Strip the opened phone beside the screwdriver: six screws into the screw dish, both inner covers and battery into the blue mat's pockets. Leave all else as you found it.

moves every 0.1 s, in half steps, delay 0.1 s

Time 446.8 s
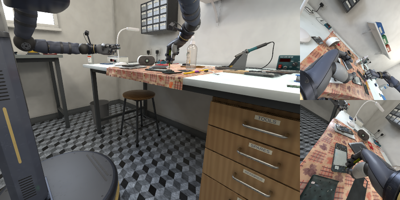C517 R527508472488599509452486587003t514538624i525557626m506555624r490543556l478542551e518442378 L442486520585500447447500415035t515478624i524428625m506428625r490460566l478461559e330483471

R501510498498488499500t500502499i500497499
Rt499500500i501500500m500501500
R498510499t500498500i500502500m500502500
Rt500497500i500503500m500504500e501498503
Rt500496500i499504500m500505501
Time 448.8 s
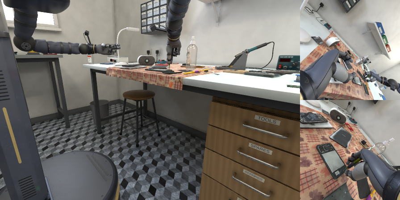C517 R526508472498599515524486596015t515532624i524562625m506562625r490540566l478539560e522432368 L442486520585500447447500415035t515478624i524428625m506428625r490460566l478461559e330483471

R500512496497544501500
R498512499497550501500
R496512502498570499500
R494512501498590499500
R494512501500598500500e463558572
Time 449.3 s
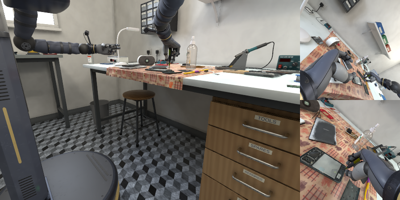C517 R526508472505599514570486571015t515532624i524562625m506562625r490540566l478539560e516447367 L442486520585500447447500415035t515478624i524428625m506428625r490460566l478461559e330483471

R495512504500600500500e460548591
R497512505497600501500e454542604
R495510504497586501500e453532596
R496510502497548501500
R498510499497516501500
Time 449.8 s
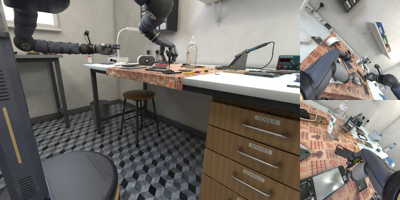C517 R525508473514599506599486495016t515532624i524562625m506562625r490540566l478539560e506459390 L442486520585500447447500415035t515478624i524428625m506428625r490460566l478461559e330483471

hold
hold
hold
hold
hold
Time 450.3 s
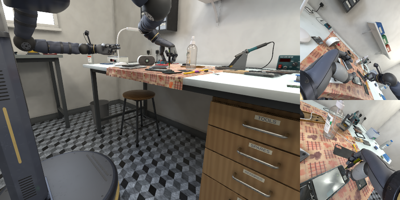C517 R525508473514599505599486492016t515532624i524562625m506562625r490540566l478539560e504460392 L442486520585500447447500415035t515478624i524428625m506428625r490460566l478461559e330483471

hold
Rt500503500i500497500m500497500
Ri500496500m500496500
Rt500503500i500496500m500496500
Rt500503500i499500500m500496500
hold
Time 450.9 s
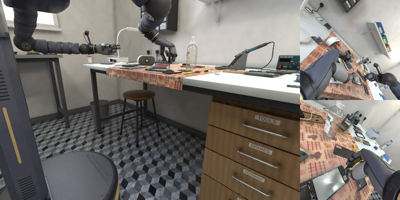C517 R525508473514599505599486492010t515534624i524560625m506559625r490540566l478539560e504460392 L442486520585500447447500415035t515478624i524428625m506428625r490460566l478461559e330483471

Rt500503500m500501500
Rt500502499i500496499m500499499l501500499
Rt501509497i499492498m500495498r500500497l501500498
Rt502516494i499489497m500491496l501500497
Rt502516494r500500497
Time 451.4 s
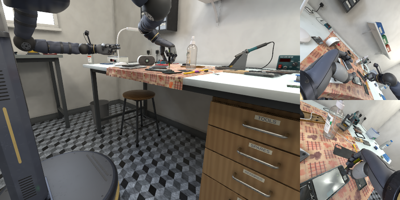C517 R525508473514599505599486492006t515538623i524559625m506557625r490540566l479539559e504460392 L442486520585500447447500415035t515478624i524428625m506428625r490460566l478461559e330483471

Rt502516494i498490497m499493497r500500497l501500497
R498510499500494500500i498490496m499493497r500500497
R498510499500486500500r500500497l501501498
R498510499499478502500t502516494i498489496r500500497l500500498
R499510497499470502500l500500498
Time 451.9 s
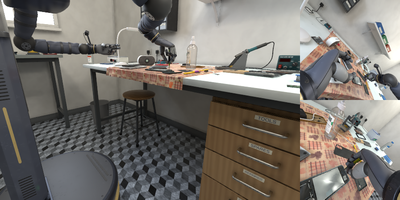C517 R525508473515599506599485497002t516539623i524558625m506554624r490539561l479539555e505460391 L442486520585500447447500415035t515478624i524428625m506428625r490460566l478461559e330483471

R502510497499462502500r500501497l500500498
R502510497499458502500
R502510497499456502500e523482453
R502510497499454502500t500516493m500495498r500501499l500501499e523478453
R502510497499454502500e518480454
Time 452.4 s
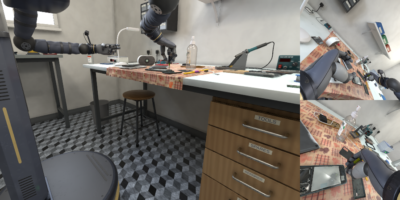C517 R525508472512599510594486531002t517539623i524558625m506553624r490540558l479540552e510457380 L442486520585500447447500415035t515478624i524428625m506428625r490460566l478461559e330483471

R500510496499454502500e516480456
R500510496500454500500i497489496r499501499l500501499e516478460
R502510497500454500500
R502510497499456502500
R502510497499456502500m500496498r500502499l500501500
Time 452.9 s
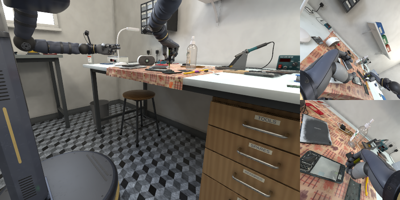C517 R526508472507599514573485567002t517539623i524558625m506553624r490541556l478541551e515450369 L442486520585500447447500415035t515478624i524428625m506428625r490460566l478461559e330483471

R504510498499454502500
R505512496499454502500
R502512497499454502500
R502512497499454502500e519450507
R504512498499458502500
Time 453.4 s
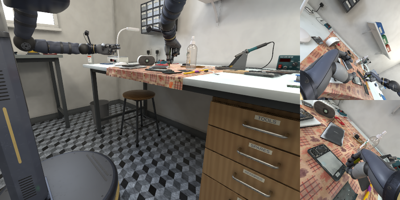C517 R526508472500599515538486591002t517539623i524558625m506553624r490543556l478542551e519441365 L442486520585500447447500415035t515478624i524428625m506428625r490460566l478461559e330483471

R504512498499462502500t499516494
R504512498497464501500e505482515
R506512499498464499500e497508508
R504512498500462500500
R504512498497460501500
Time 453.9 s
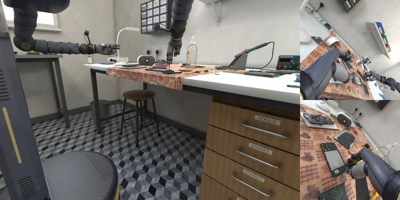C517 R526508472495599514503486599002t516539623i524558625m506553624r490543556l478542551e521433369 L442486520585500447447500415035t515478624i524428625m506428625r490460566l478461559e330483471

R503512499497456501500
R502512501499454502500
R501510498500456500500
R500510500500460500500t498516494i497487495m500497499
R500510500499466502500
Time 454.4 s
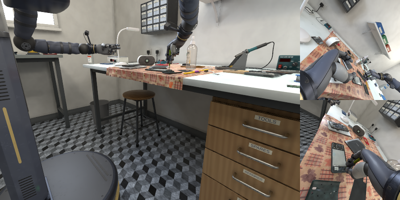C517 R527508472490599511464486592002t516539623i524558626m506553624r490543556l478542551e519441374 L442486520585500447447500415035t515478624i524428625m506428625r490460566l478461559e330483471

R500510500497474501500
R500510500498482499500t499511496i498491497m500498499
Rt500503499i500498499m500499500
Rt500499500i500501500m500501500
Rt500498500i500502500m500502500
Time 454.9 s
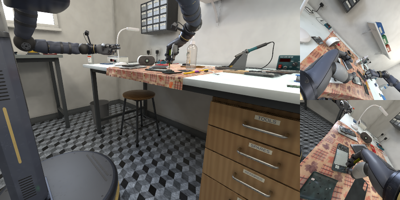C517 R527508472488599509446486583002t516539624i524558626m506554624r490543556l478542551e517442381 L442486520585500447447500415035t515478624i524428625m506428625r490460566l478461559e330483471

Rt500497500i499503500m500504500
Rt500497500i500503500m500504500
Rt500497500m500504500
Ri500501500
R501510498500506500500t500498500m500503500r500498504l501498502
